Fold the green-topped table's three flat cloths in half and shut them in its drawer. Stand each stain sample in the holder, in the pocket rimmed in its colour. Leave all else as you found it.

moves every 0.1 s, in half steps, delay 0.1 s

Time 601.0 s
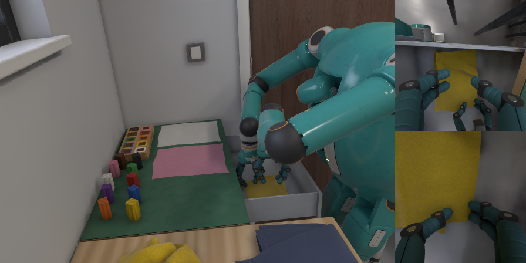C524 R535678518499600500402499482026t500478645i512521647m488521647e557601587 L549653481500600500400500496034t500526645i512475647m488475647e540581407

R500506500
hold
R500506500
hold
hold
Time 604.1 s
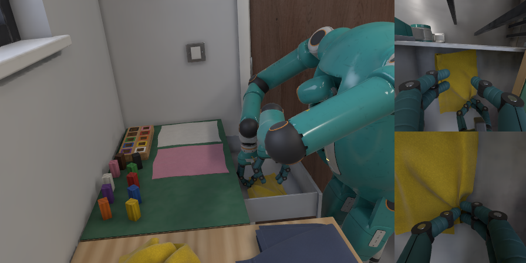C524 R535679517499600500402499482000t500492645i512507646m488507647e557602586 L549653481500600500400500496034t500526645i512475647m488475647e540581407

Rt500504500i500495500m500494499
R501506502t500499500i500495500
R501506502t500504498i500497498m500496498
Rt500511495i500492496m500491496
Rt500517492i500488494m500487494
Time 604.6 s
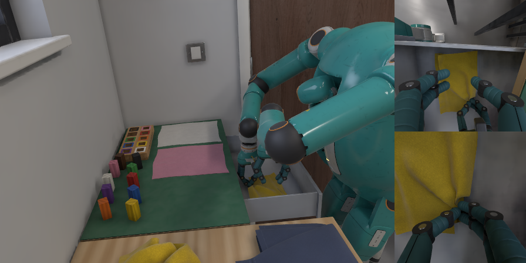C524 R535679517499600500402499482000t500492646i512504647m488504647e557602586 L549653481500600500400500496034t500526645i512475647m488475647e540581407

R501504502t500518491i500487494m500486493
hold
hold
hold
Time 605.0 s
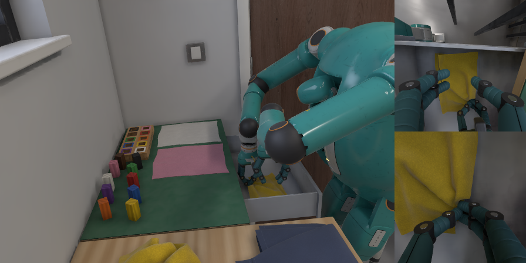C524 R535679518499600500402499482000t500495645i512504647m488503647e557602587 L549653481500600500400500496034t500526645i512475647m488475647e540581407

R501502502
R501500502
R501496502
R502492499m500486493
R502488499
